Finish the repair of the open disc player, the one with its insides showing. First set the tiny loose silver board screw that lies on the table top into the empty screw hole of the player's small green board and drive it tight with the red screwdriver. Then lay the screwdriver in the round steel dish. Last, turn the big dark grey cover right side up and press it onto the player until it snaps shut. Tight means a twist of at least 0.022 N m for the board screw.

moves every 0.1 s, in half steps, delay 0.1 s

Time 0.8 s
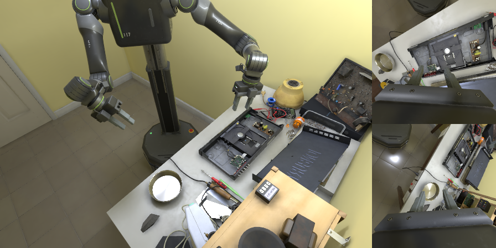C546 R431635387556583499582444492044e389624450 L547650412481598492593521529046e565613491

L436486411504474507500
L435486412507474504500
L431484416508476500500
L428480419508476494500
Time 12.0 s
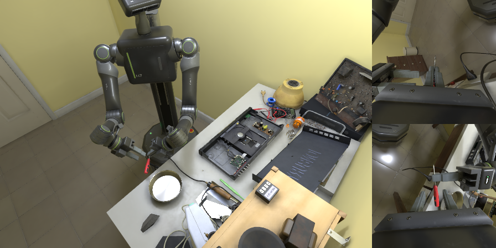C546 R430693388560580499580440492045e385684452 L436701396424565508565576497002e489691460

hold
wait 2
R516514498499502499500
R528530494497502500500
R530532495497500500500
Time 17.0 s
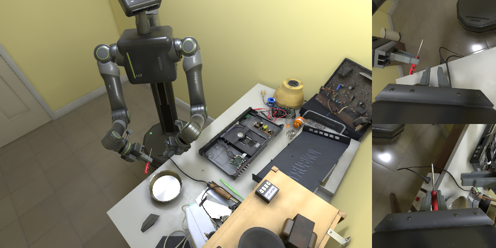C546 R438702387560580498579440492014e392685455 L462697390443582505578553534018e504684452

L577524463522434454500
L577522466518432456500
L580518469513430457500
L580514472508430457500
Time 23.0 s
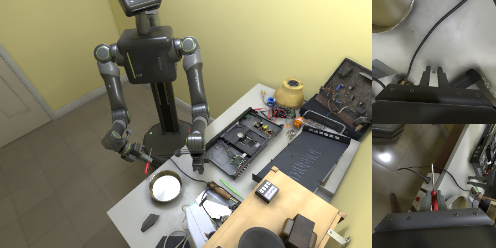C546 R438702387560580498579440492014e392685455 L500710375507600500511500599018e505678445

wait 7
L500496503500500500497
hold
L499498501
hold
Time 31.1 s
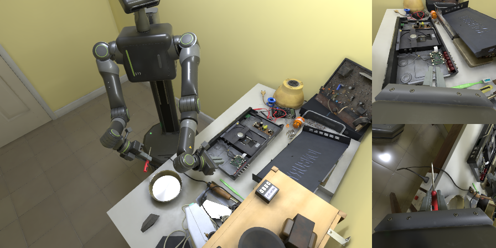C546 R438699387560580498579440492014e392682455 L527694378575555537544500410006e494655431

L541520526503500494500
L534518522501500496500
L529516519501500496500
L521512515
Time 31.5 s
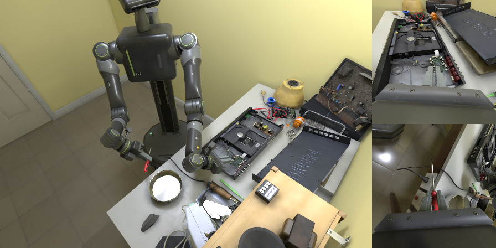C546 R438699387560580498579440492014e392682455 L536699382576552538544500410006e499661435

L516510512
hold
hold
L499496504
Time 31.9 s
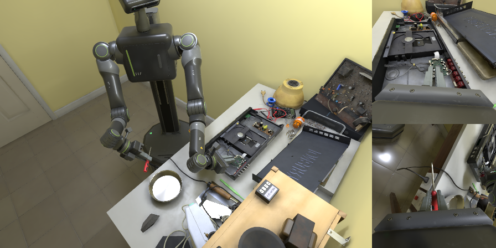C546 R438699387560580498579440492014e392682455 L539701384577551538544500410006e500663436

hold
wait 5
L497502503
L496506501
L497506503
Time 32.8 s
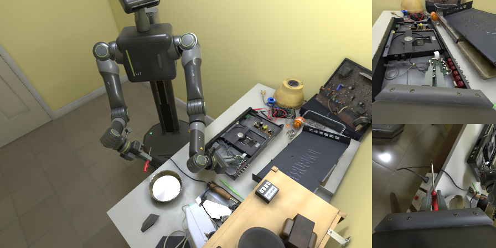C546 R438699387560580498579440492014e392682455 L538702383577551538544500410006e500662435

L499504504
L499502504
hold
hold
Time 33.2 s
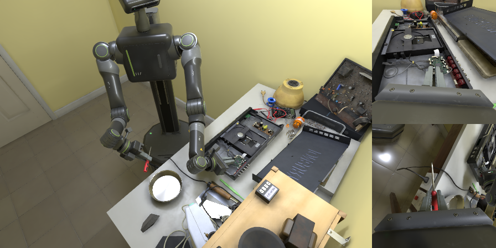C546 R438699387560580498579440492014e392682455 L538703383577551538544500410006e499661435

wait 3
L499494507
hold
L499496507
hold
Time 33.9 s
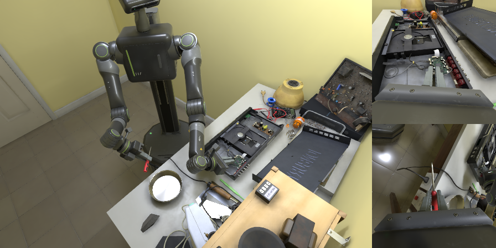C546 R438699387560580498579440492014e392682455 L538703383577551538544500410006e499662435

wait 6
L500498506
hold
hold
hold
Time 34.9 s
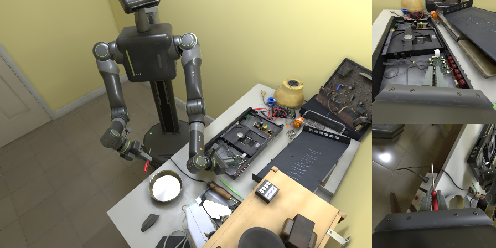C546 R438699387560580498579440492014e392682455 L538703383577551538544500410006e500662435

L500498503
hold
hold
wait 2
L499498504
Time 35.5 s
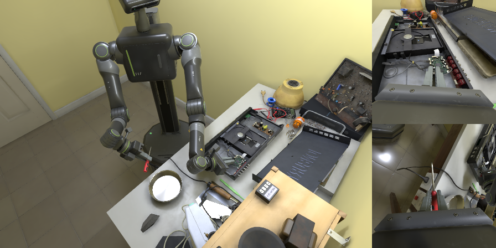C546 R438699387560580498579440492014e392682455 L538703383577551538544500410006e499661435

hold
hold
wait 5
L500498506
hold
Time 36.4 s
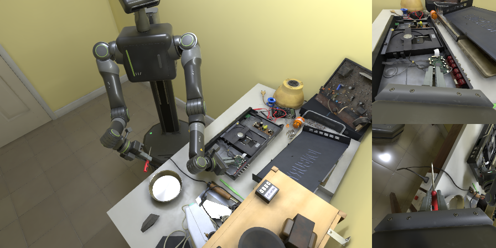C546 R438699387560580498579440492014e392682455 L538704383577551538544500410006e499661434

hold
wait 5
L499498507
hold
hold
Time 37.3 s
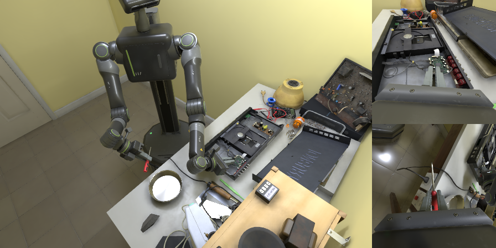C546 R438699387560580498579440492014e392682455 L538704383577551538544500410006e499661435

hold
hold
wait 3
L499500504500500500510
L499500504500500500507
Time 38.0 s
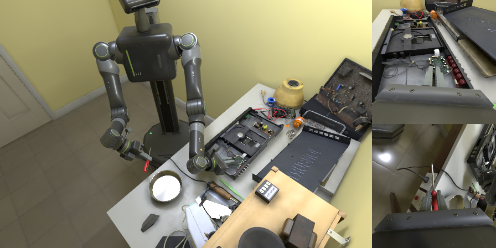C546 R438699387560580498579440492014e392682455 L538704383577551538544500410006e499661434

hold
hold
L499498507499500501500
L497500509
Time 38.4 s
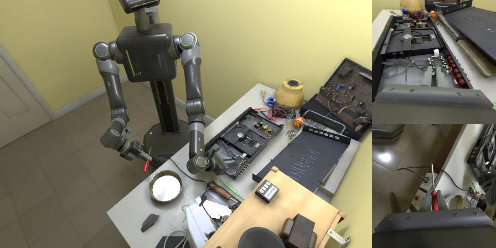C546 R438699387560580498579440492014e392682455 L539704383577551538544500410012e499660434

hold
hold
hold
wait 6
R500492503 L497494509
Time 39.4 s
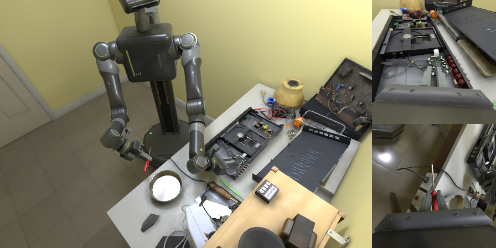C546 R438699387560580498579440492014e392682455 L539704383577551538544500410012e499661435

R500480503e499480496 L497482509e497476494
R499464501e497462497 L497464506e496454493
R497452503e499454496 L499448504e497446494
R497446503e498454493 L499444507e500454497
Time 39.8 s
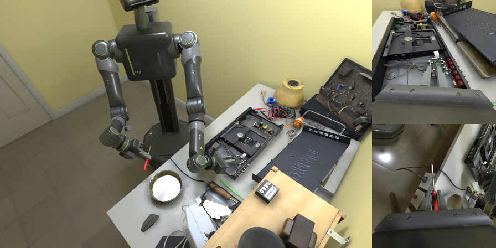C546 R439695387560580498579440492014e392678455 L538700383577552538544500410013e499658435

R499450501e498456493 L500448506e499454496
R500458503e499458496 L500456506e498450493
R500462503e499458499 L499460504e497448492
R499460501e499458496 L499456504e496448493
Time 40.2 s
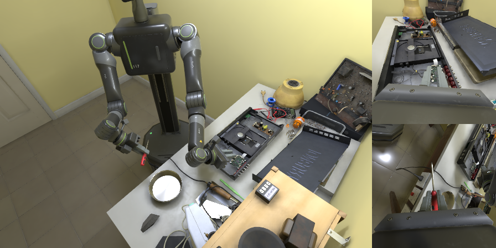C546 R438684387560580498579440492014e392669454 L538689383577552538544500410013e500650435

R499460501e499458496 L499458504e496450493
R499460501e499458496 L500460506e497450494
R500458503e499458496 L500456506e497450494
R500462503e499458499 L500458506e496450493
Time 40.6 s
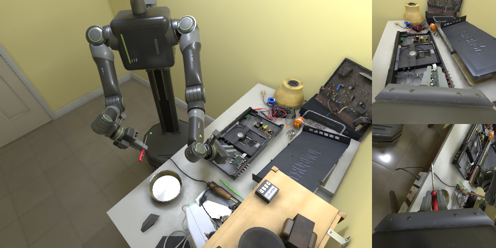C546 R438675387560580498579440492014e392658454 L538680383577552538544500410013e500639435

R497472503e499462501 L499470504e494444489
R497488503e497476500 L497486506e493460490
hold
hold
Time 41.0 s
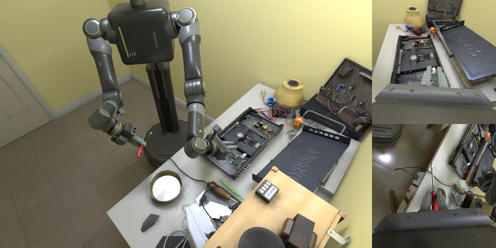C546 R438670387560580498579440492014e392653455 L538675383577552538544500410013e499632435

hold
hold
R501498496476480496500 L473490493478490509522
R505502489453460491500 L442488477452478518500
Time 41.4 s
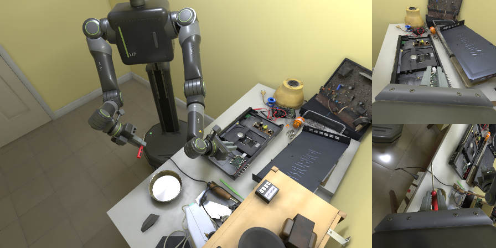C546 R438670387560580498579440492014e392653455 L538675383577552538544500410013e499633435

R505506486446456490500 L415494467438466526500
R503506486443458492500 L396502463433458535500
R503504486442458494500 L385500464437450542500
R505504486441460495500 L378496468443444548500
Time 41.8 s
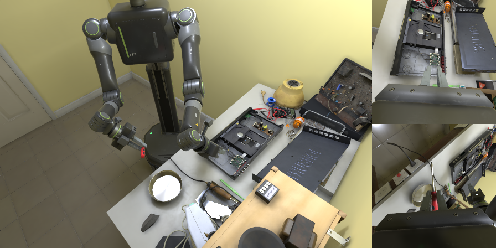C546 R440672383569572487568443546014e390656459 L518675374552582523571473434028e497633435

R505504486438462498500 L371486475451440553500
R503504486436464500500 L368480487461438557500
R503502486436466502500 L368470498474438558500
R503502486435468504500 L370462508487440560500
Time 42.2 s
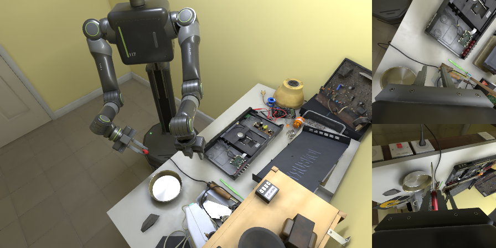C546 R441673379574563478550469581014e389659462 L493672369514599507596488476035e497635437

R503502486434470505500 L373454519497444561500
R500502489438476507500 L377448526505448561500
R500502494462486505500 L382442536517452561500
L395442540522458555500
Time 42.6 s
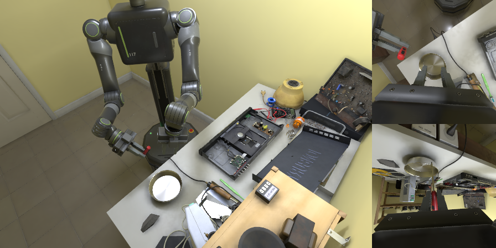C546 R441674376578552467531514594014e388661466 L465663372469595498593531518035e495639440

L437464528516476535500
L479488510
L497498503
L500498503500500500500
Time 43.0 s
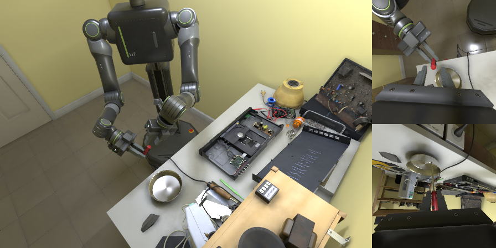C546 R441674376579551466529519594014e388661466 L451655377445584499577551539035e494642442

hold
L500498503
hold
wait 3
L486520500
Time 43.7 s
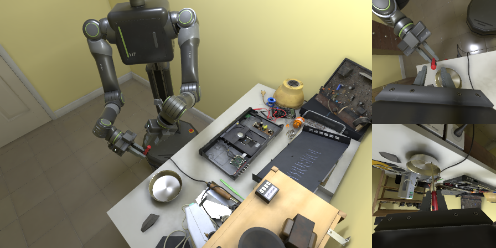C546 R441674376579551466529519594014e388661466 L451655377445584499577551539035e494642442

L472542500
L470546502
L473538502
L476532502
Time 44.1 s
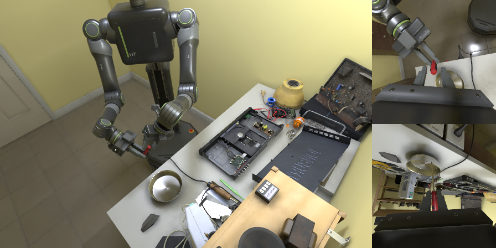C546 R441674376579551466529519594014e388661466 L446662377445584499577551539035e491644444

L482528502
L489516503
hold
hold
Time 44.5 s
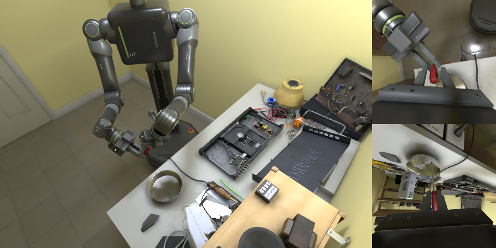C546 R441674376579551466529519594014e388661466 L442669377445584499577551539035e487645445

L503496503500500500465
hold
L500498503
hold
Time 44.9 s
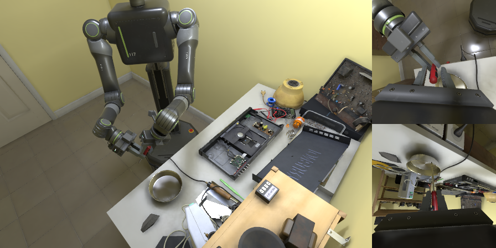C546 R441674376579551466529519594014e388661466 L442668377445584499577551539035e487645445

hold
hold
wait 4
L500500500
hold
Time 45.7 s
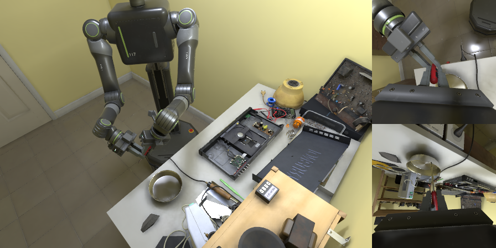C546 R441674376579551466528519594014e388661466 L442668377445584499577551539016e487645445

hold
hold
R500496503499500499521
hold
L501500501
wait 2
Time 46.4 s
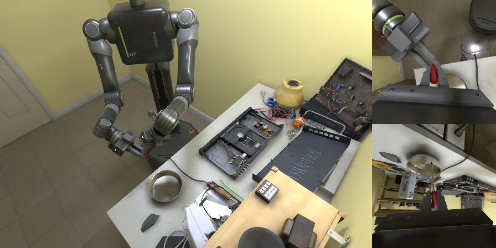C546 R441674375579551465529519594014e388661466 L442669376445584500577551539016e487645445

hold
hold
hold
hold
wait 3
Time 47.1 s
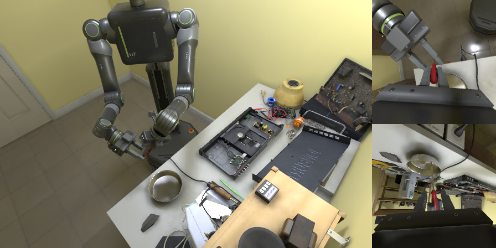C546 R441674376579551465529519594035e388661466 L442669376445584499577551539016e487645445

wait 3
R473480516
R444460529 L509498503504494499500
R431454534 L551504502520468491500
R438458529500498500500 L598508500537440485500
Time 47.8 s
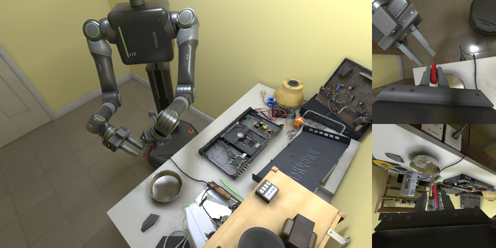C546 R433669379579551465529519594035e384663468 L444669376446584500575548545016e488645445

R465474519 L622508498542426482500
L626506497541420481500
L623504497536418482500
R501498501 L622500498532416481500
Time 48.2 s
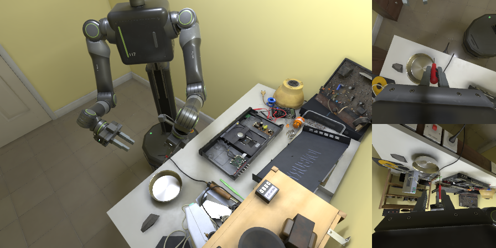C546 R427664382579551466528519594035e376664469 L474671375460592499532515594016e505645445

L622498501529414481500
L620498502527412481500
L620498505522410480500
L622500509519410480500
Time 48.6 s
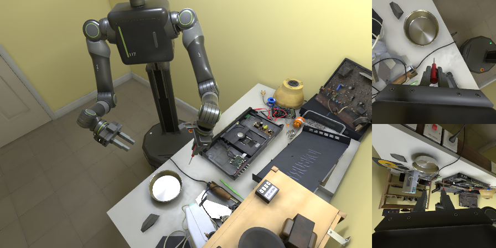C546 R427664382579551466528519594035e376664469 L498671375473596497475496597016e516643446

L622502515518408478500
L621506519515406479500
L618510525514406477500
L608512529512414479500
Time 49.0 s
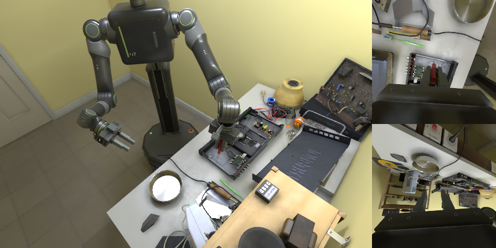C546 R427664382579551466528519594035e376664469 L528673379494600498412495548016e532641451

L564508520507446487500
L519500510
L497496503
hold
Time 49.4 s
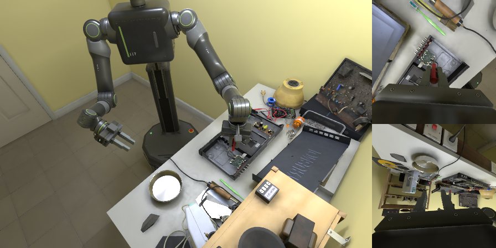C546 R427664382579551466528519594035e376664469 L537674382500600500403500525016e535641452

hold
hold
L496496501
hold
hold
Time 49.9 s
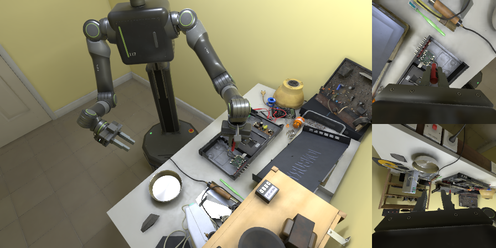C546 R427664382579551466528519594035e376664469 L537674382499600500403499526016e535641452

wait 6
L497506503
L497516506
L497522506
L499520504
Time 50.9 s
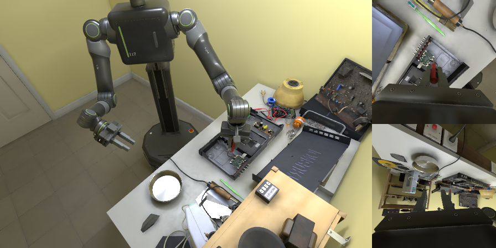C546 R427664382579551466528519594035e376664469 L537677382499600500403499526016e534642453

L499512504
L499502504
hold
hold
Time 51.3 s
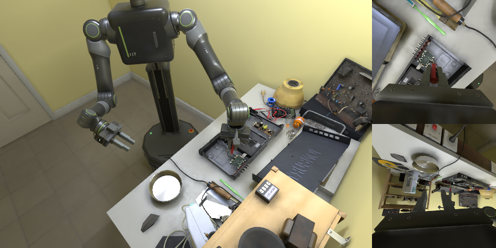C546 R427664382579551466528519594035e376664469 L537679382499600500403499526016e534643454

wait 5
L500500503
L501502504
hold
hold
hold
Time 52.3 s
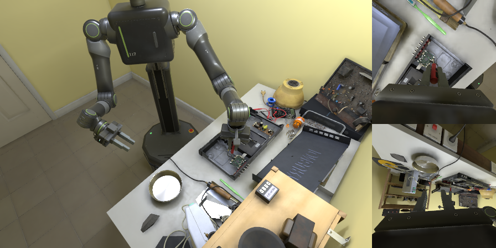C546 R427664382579551466528519594035e376664469 L537680383499600500403499526016e534643454

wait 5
L499498501
hold
L499500501
L499502501
L500504503
L499504504
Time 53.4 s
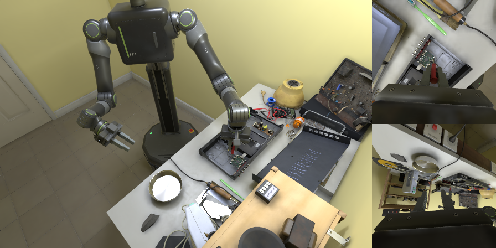C546 R427664382579551466528519594035e376664469 L537681382499600500403499526016e534643454

hold
hold
hold
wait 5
L497502503501512499500
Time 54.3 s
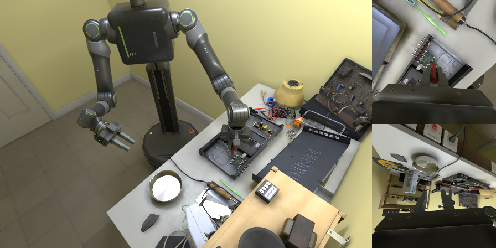C546 R427664382579551466528519594035e376664469 L537681383499600500403500526016e534643454

L497502503500528500500
L499502501500562500500
L499502501500596500500
L499502501500612500500
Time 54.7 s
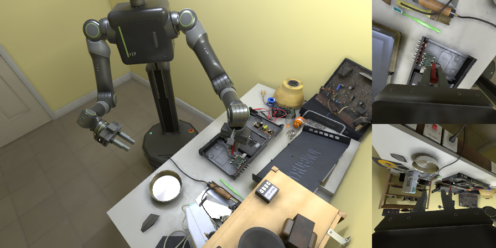C546 R427664382579551466528519594035e376664469 L537681382500600500424500566016e534643454

L499502501500614500500
L499502501500614500500
L499502501500614500500
L499502501499614501500
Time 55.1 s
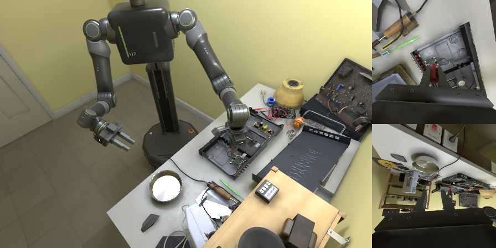C546 R427664382579551466528519594035e376664469 L537681382500600500501500600016e534643453

L499504501499614501500
L497504503499614499500
L496502501499614499500
L499504501500614500500
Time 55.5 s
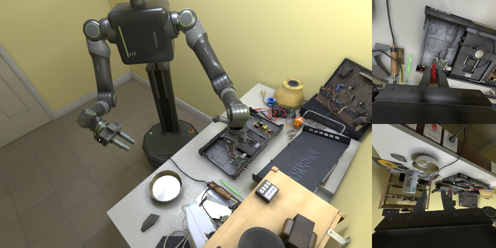C546 R427664382579551466528519594035e376664469 L537681382500600500577500564016e533643453

L499504501500614500500
L497504503500614500500
L497504503499614499500
L497504503499614501500
